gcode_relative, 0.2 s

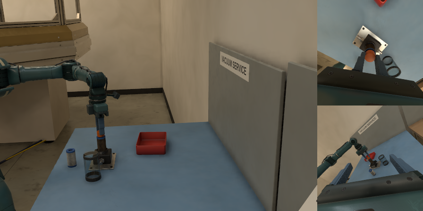R 399 -41 283, 56 83 -8, 74 -54 -40, 110. L 516 343 142, -1 0 -100, 85 -53 -1, 29. Base. Camera 1398 -575 596, -52 81 -27, 84 54 -3

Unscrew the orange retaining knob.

T2 G91 G1 X0.0 Y0.0 Z0.0 A0.0 B0.1 C23.9 S19.4
